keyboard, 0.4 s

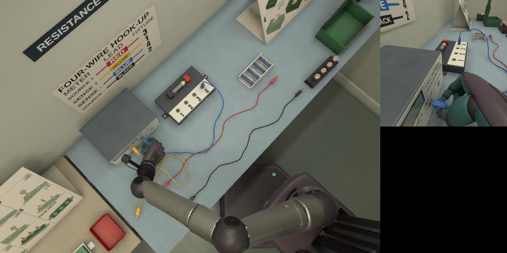R -178 1112 179, -42 79 44, 72 0 70, 0, tips 14 36 124, 16 59 126, 7 45 63, -10 43 56, -22 42 51. Base. Camera 1160, 0 98 22, 100 0 0

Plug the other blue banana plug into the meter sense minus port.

> a7 w4 x1
